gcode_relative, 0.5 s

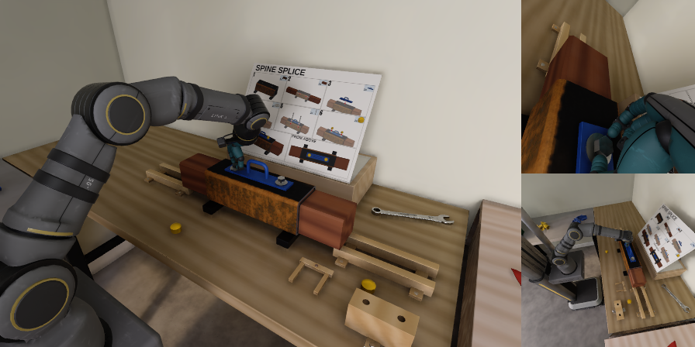R 597 72 953, 0 0 -100, 53 85 0, 13, tips 14 21 90, 14 57 91, 6 36 62. Base. Camera 18 -418 1348, 72 50 -48, 57 -82 -2

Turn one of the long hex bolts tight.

G91 G1 X-0.2 Y0.5 Z-1.5 A-0.1 B0.0 C-2.5 S5.7
M100 (thumb) 1.5 4.9 0.8
M100 (index) 1.4 -5.5 0.8
